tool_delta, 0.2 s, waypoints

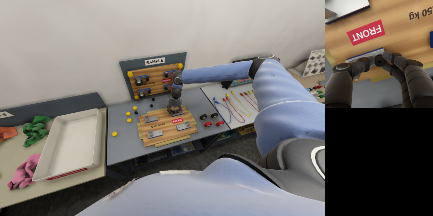R 102 801 572, 0 100 1, -99 0 11, 16, tips 0 -20 176, 15 17 177, -15 19 178. Camera 864, 0 79 61, 100 0 0

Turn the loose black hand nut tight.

R502502499500500591486t500516493i500488496m500489495
